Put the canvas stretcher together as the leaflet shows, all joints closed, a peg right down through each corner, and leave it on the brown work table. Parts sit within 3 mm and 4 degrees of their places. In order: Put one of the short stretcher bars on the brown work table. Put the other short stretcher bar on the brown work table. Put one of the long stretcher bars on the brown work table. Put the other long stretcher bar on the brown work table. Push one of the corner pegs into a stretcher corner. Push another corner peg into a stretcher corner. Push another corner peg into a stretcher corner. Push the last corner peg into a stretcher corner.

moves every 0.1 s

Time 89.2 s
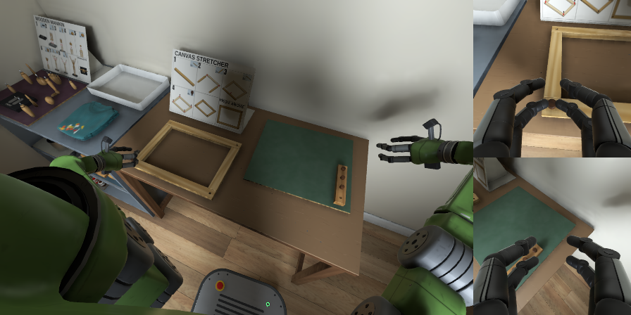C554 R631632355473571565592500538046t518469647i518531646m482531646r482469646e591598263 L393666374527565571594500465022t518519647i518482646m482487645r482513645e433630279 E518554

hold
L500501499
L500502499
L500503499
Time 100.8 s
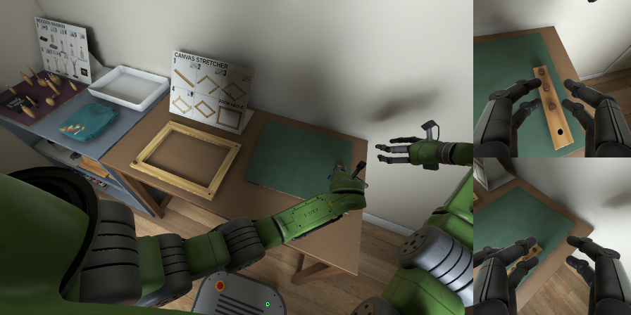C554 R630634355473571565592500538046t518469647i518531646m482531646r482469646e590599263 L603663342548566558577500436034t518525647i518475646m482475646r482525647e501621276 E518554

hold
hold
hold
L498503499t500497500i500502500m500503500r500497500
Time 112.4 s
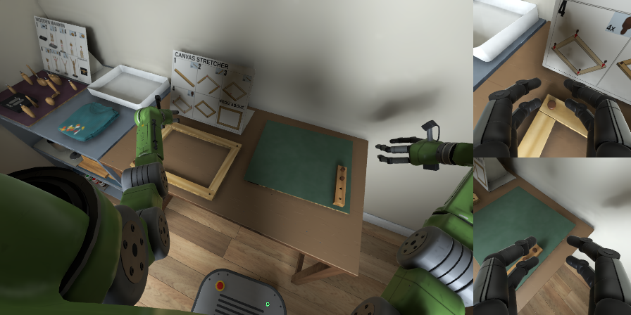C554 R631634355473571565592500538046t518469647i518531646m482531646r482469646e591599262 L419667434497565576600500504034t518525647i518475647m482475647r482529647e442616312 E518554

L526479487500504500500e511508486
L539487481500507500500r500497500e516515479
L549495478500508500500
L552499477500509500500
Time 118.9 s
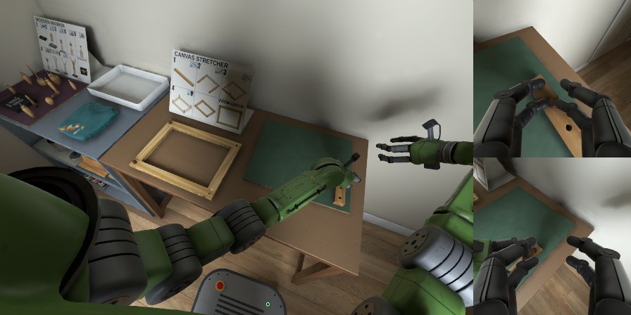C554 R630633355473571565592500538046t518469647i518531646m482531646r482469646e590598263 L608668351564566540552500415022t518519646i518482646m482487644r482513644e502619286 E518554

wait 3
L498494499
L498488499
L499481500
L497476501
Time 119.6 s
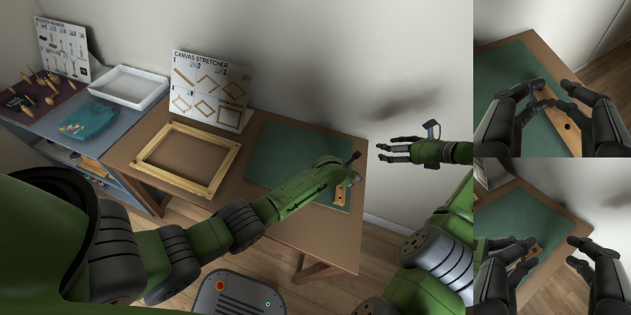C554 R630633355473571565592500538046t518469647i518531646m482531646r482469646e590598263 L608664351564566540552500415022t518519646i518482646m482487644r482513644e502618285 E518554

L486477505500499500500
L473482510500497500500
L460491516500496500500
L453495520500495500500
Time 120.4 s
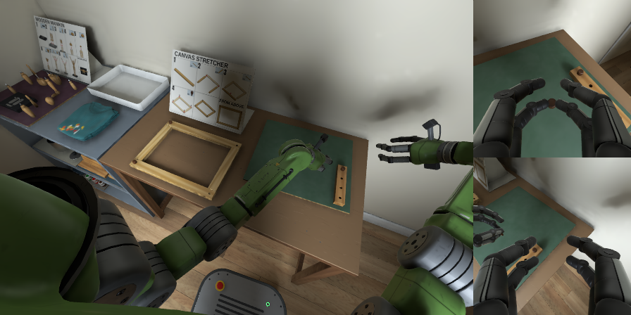C554 R631633355473571565592500538046t518469647i518531646m482531646r482469646e591598263 L578656364560565546561500421022t518519646i518481646m482487644r482513644e484623283 E518554

L449500522500495500500
L448499522500495500500
L448500521500495500500
L448499522500494500500
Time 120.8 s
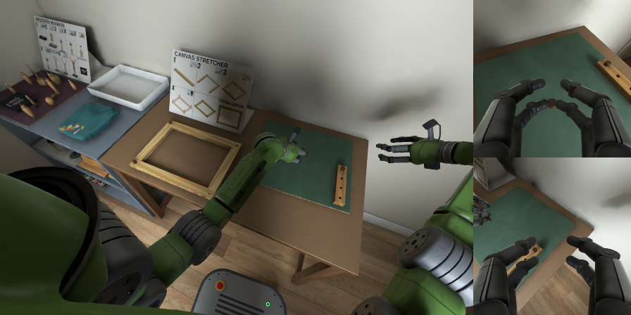C554 R631633355473571565592500538046t518469647i518531646m482531646r482469646e591598263 L557656373557566550566500425022t518519646i518481646m482487644r482513644e475625281 E518554

L448500522500494501500
L448498522501495501500
L449499521501495500500
L448500521500495500500
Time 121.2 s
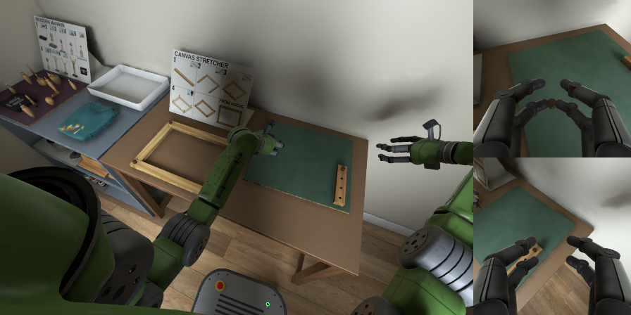C554 R631633355473571565592500538046t518469647i518531646m482531646r482469646e591598263 L536656383553566554571500430022t518519646i518481646m482487644r482513644e468626280 E518554

L449499521500495500500
L449500521500495500500
L449500521500494500500
L451501520500495500500
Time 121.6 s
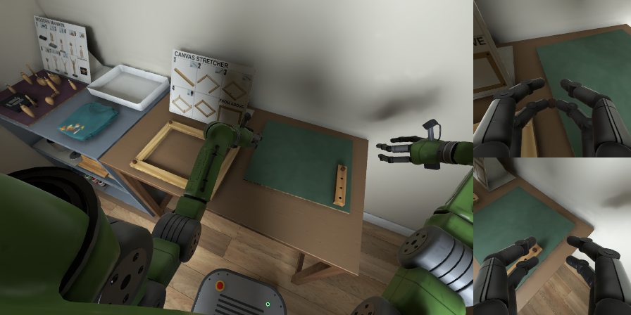C554 R631633355473571565592500538046t518469647i518531646m482531646r482469646e591598263 L515656392549565557576500435022t518519646i518481646m482487644r482513644e464626282 E518554

L460506516500496501500
L471513512500497501500
L484518506
L493519502
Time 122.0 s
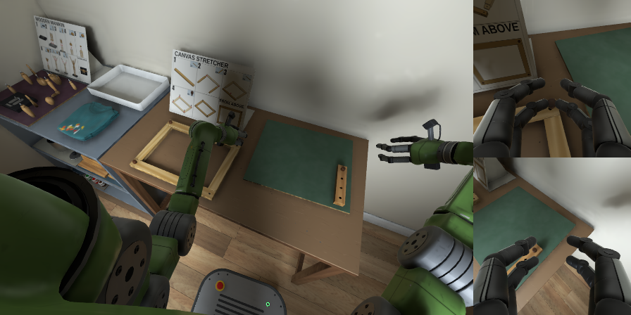C554 R631633355473571565592500538046t518469647i518531646m482531646r482469646e591598263 L503661397547566559578500438022t518519646i518481646m482487644r482513644e461627284 E518554

L497512500501499500500
hold
hold
hold
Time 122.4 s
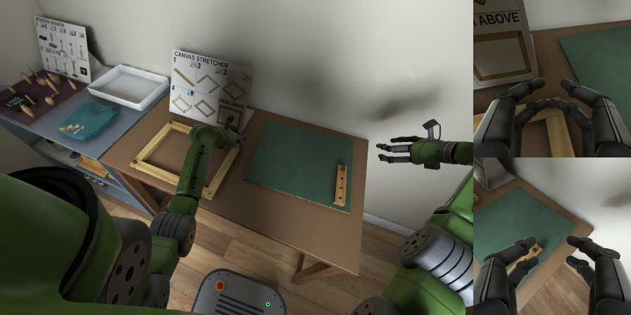C554 R631633355473571565592500538046t518469647i518531646m482531646r482469646e591598263 L502664397546566560579500439022t518519646i518481646m482487644r482513644e461628283 E518554

hold
hold
L500500499
hold
L500499499
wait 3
L500500500
L500501501
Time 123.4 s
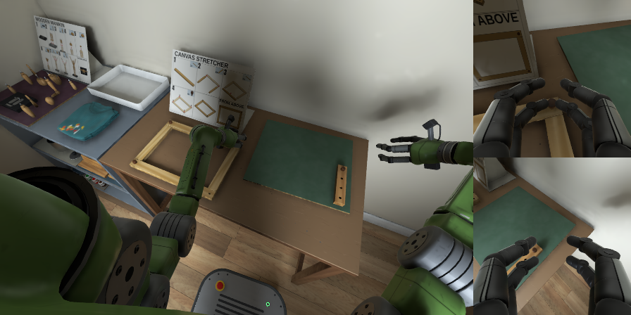C554 R631633355473571565592500538046t518469647i518531646m482531646r482469646e591598263 L503665397546566560579500439022t518519646i518481646m482487644r482513644e461628284 E518554

hold
L500502500
L499502499
L499503499
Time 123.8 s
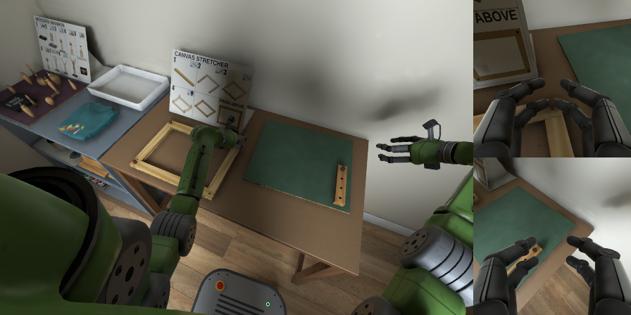C554 R631633355473571565592500538046t518469647i518531646m482531646r482469646e591598263 L503666398546566560579500439022t518519646i518481646m482487644r482513644e461628284 E518554

L499502499
L500502499
L500502499
L499503499
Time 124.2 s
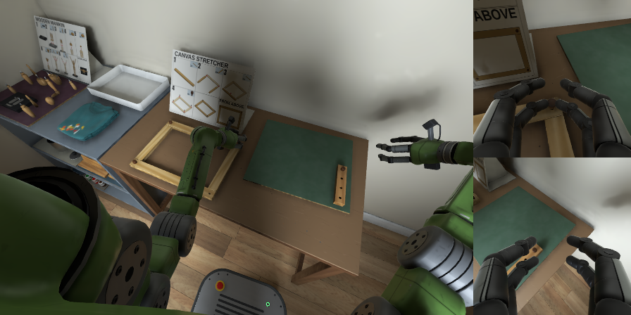C554 R631633355473571565592500538046t518469647i518531646m482531646r482469646e591598263 L503666398546565560579500439022t518519646i518481646m482487644r482513644e461628284 E518554

L499504499
L499505499
L499506499
L499500499
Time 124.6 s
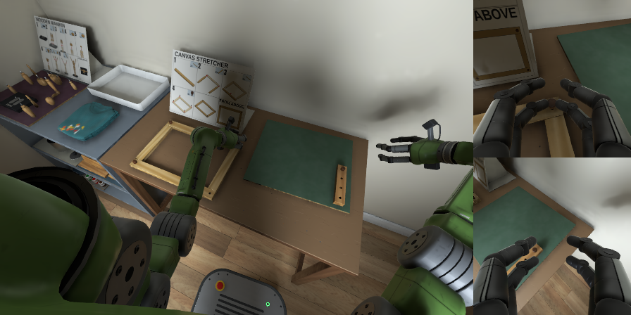C554 R631633356473571565592500538046t518469647i518531646m482531646r482469646e591598263 L503667398546565560579501439022t518519646i518481646m482488644r482513644e461628284 E518554

hold
hold
hold
hold
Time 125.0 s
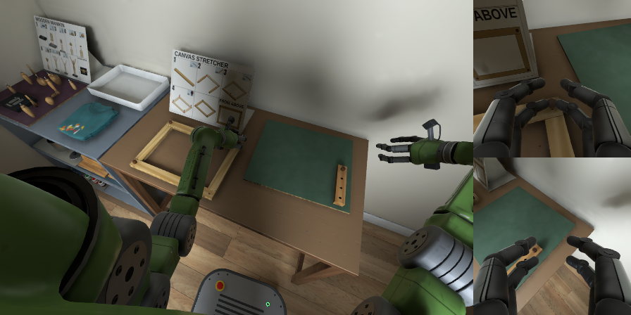C554 R631633355473571565592500538046t518469647i518531646m482531646r482469646e591598263 L503666398546566560579500439022t518519646i518481646m482488644r482513644e461628284 E518554

L499500499
L499499499
L499496499
L499494499
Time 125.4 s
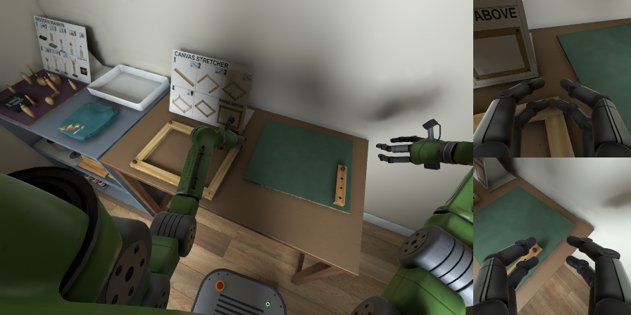C554 R631633355473571565592500538046t518469647i518531646m482531646r482469646e591598263 L503666397546566560579500439022t518519646i518481646m482488644r482513644e461628284 E518554

hold
hold
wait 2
L500500500
hold
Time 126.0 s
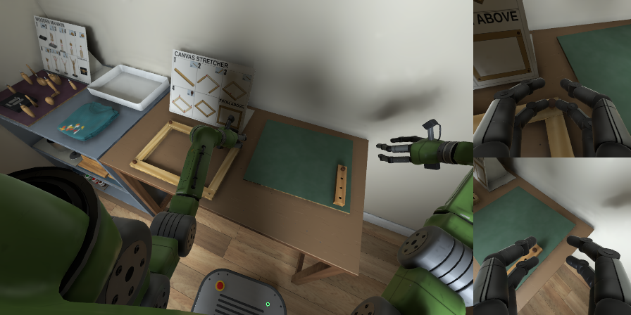C554 R631633355473571565592500538046t518469647i518531646m482531646r482469646e591598263 L503665398546566560579500439022t518519646i518481646m482488644r482513644e461628284 E518554

L500501500
L499502499
L499502499
L499501499
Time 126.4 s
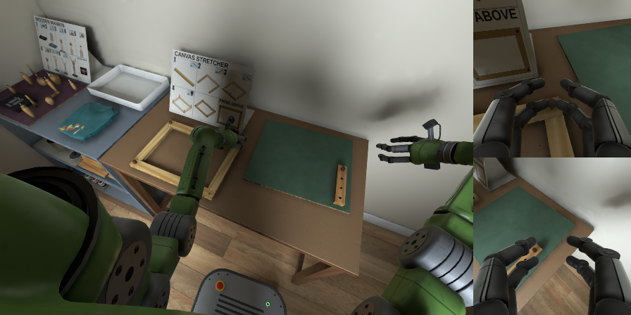C554 R631633355473571565592500538046t518469647i518531646m482531646r482469646e591598263 L503666398546566560579500439022t518519646i518481646m482488644r482513644e461628284 E518554

L499501500
L500502499
L500502499
L499502499
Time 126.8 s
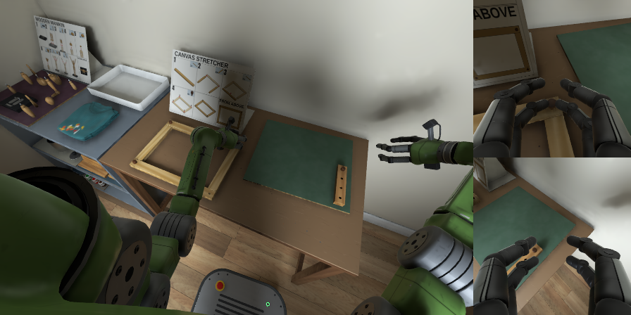C554 R631633355473571565592500538046t518469647i518531646m482531646r482469646e591598263 L503667398546566560579500439022t518519646i518481646m482488644r482513644e461628284 E518554

L499501499
L499502499
L499503499
hold
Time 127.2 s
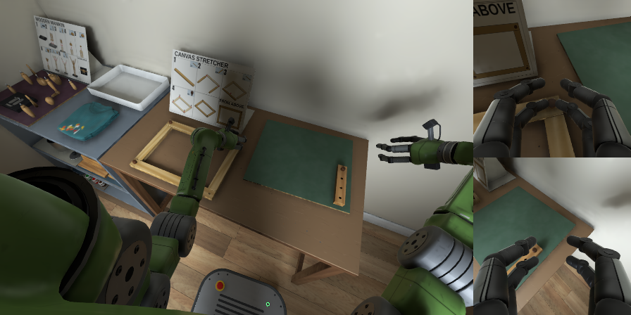C554 R631633355473571565592500538046t518469647i518531646m482531646r482469646e591598263 L503668397546566560579500439022t518519646i518481646m482488644r482513644e461628284 E518554

L499501499
hold
hold
hold
L499501499
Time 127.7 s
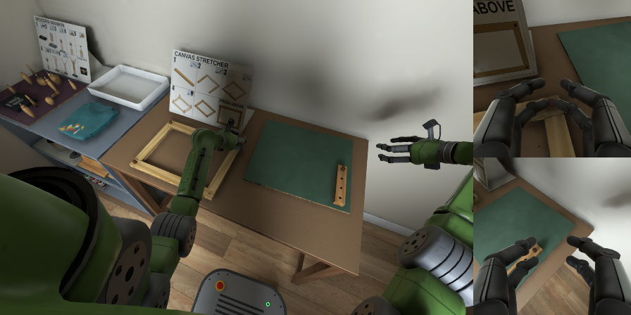C554 R631633355473571565592500538046t518469647i518531646m482531646r482469646e591598263 L503668397546566560579500439022t518519646i518481646m482488644r482513644e461628283 E518554

L499503499
L499504499
L500503500
L500502500
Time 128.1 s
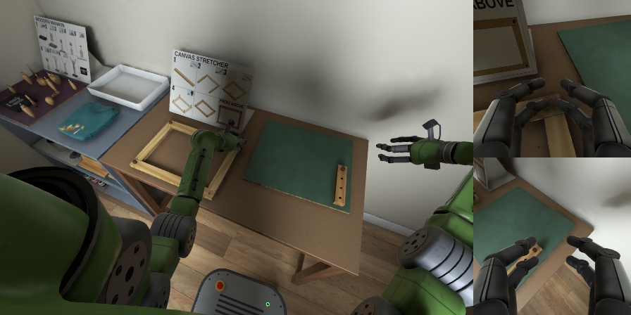C554 R631633355473571565592500538046t518469647i518531646m482531646r482469646e591598263 L503670397546566560579500439022t518519646i518481646m482488644r482513644e461629283 E518554

hold
hold
L499499499
R498500499t500503500i500497500m500498500r500502500 Lm500511495r500489495
